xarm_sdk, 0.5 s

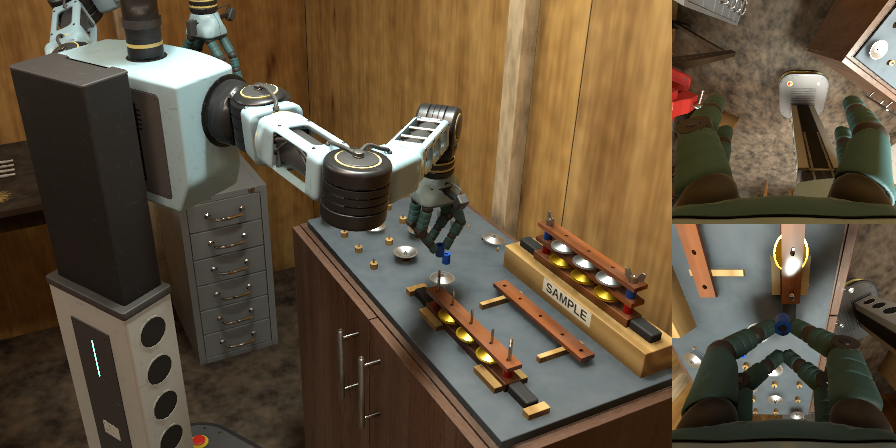R 269 -448 152, 1 0 -100, -87 49 -1, 9, tips 19 -14 131, 19 12 131, -19 4 131, -19 -6 130. L 361 172 333, 0 0 -100, 0 -100 0, 112, tips 19 66 131, 19 -66 131, -19 -66 131, -19 66 131. Base. Camera -776 -1010 831, 70 53 -48, 59 -81 -2
right.set_servo_cartesian([268.5, -448.5, 151.9, -179.4, 0.3, -119.4])
right.set_gripper_position(71)
right.move_thumb(18.6, -13.8, 130.5)
right.move_index(18.6, 11.7, 131.0)
right.move_middle(-18.6, 4.5, 130.7)
right.move_ring(-18.6, -6.4, 130.2)
left.set_servo_cartesian([360.8, 172.0, 332.8, -179.9, 0.1, 0.0])
left.set_gripper_position(850)
left.move_thumb(18.6, 66.1, 131.0)
left.move_index(18.6, -66.1, 131.0)
left.move_middle(-18.6, -66.1, 131.0)
left.move_ring(-18.6, 66.1, 131.0)
base.move(0.0, 0.0, 0.0)

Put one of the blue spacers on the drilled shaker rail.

right.set_servo_cartesian([255.3, -452.7, 143.8, -180.1, 0.1, -120.1])
right.set_gripper_position(0)
right.move_thumb(18.7, -3.7, 126.6)
right.move_index(18.6, -4.6, 123.7)
right.move_middle(-18.6, -9.7, 123.0)
right.move_ring(-18.6, 6.9, 123.2)
left.set_servo_cartesian([362.1, 172.0, 332.2, -179.9, 0.1, 0.0])
base.move(-0.2, 0.1, 0.0)
